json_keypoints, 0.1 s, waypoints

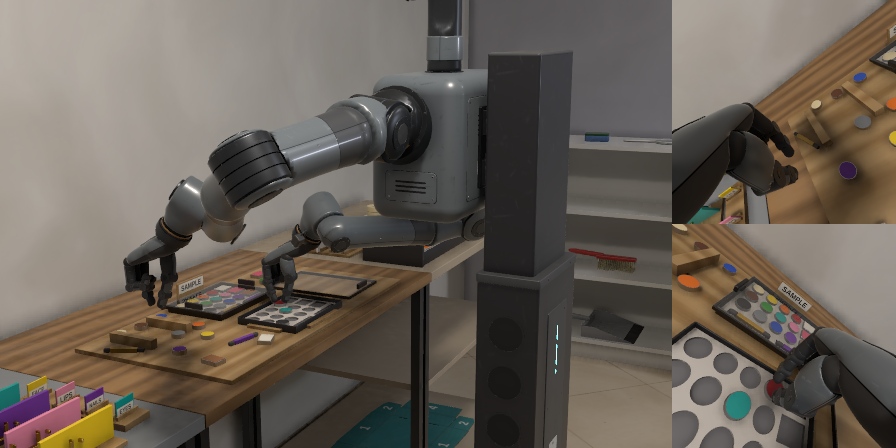R 467 -75 39, 1 0 -100, 100 -4 1, 0, tips 15 35 124, 24 57 125, 6 45 63, -14 43 56. L 485 303 129, 1 0 -100, -100 -9 -1, 3, tips 17 -32 124, 25 -60 125, 6 -44 75, -13 -40 67. Base. Camera -609 1495 611, 50 -84 -21, -86 -51 -1
{"right": {"points": [465.7, -74.9, 159.3, 456.7, -75.1, 39.2, 476.7, -75.8, 39.4], "thumb": [15.2, 35.0, 123.6], "index": [24.4, 57.3, 125.4], "middle": [5.6, 44.9, 63.2], "ring": [-13.5, 42.6, 56.3]}, "left": {"points": [484.1, 302.6, 249.4, 473.3, 301.6, 129.4, 496.4, 303.8, 129.5], "thumb": [17.0, -32.3, 123.8], "index": [24.7, -60.3, 124.6], "middle": [5.6, -43.6, 74.7], "ring": [-13.1, -40.2, 66.6]}, "base": [0.0, 0.0, 0.000]}

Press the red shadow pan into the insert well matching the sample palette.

{"right": {"points": [465.6, -74.4, 158.7, 456.7, -74.6, 38.6, 476.7, -75.2, 38.8], "thumb": [17.4, 45.8, 120.2], "index": [23.4, 44.9, 120.7], "middle": [5.6, 45.0, 63.1], "ring": [-13.3, 42.7, 56.3]}, "left": {"points": [483.9, 303.3, 249.9, 473.2, 302.0, 129.8, 496.1, 304.2, 129.9], "thumb": [17.1, -32.1, 123.8], "index": [24.5, -59.7, 124.7], "middle": [5.6, -43.7, 74.8], "ring": [-13.1, -40.2, 66.7]}, "base": [-0.1, 0.0, 0.000]}
